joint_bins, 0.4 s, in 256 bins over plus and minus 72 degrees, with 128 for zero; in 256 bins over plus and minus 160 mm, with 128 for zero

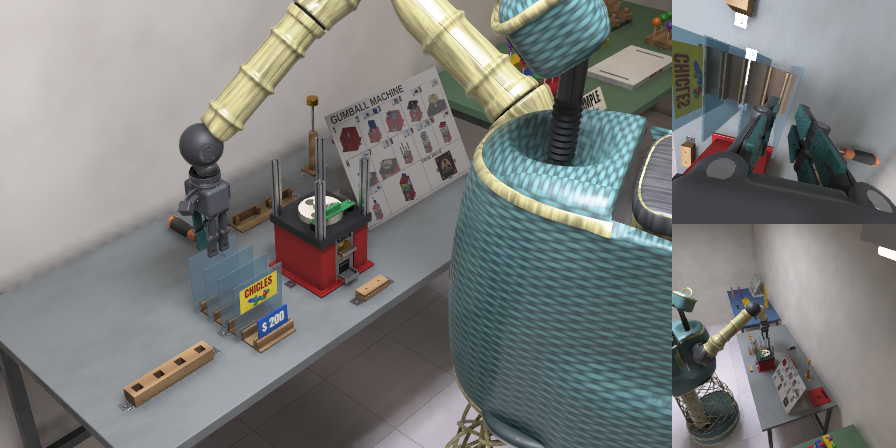R joints 128 12 34 100 -48 -48 -19, 739 -33 157, -1 0 -100, 95 -32 -1, 24. Torso joints 596. Base. Camera -139 1202 1191, 36 -75 -55, -90 -43 0

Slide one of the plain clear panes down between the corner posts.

126 127 127 128 127 131 128 55 128 128 128 128
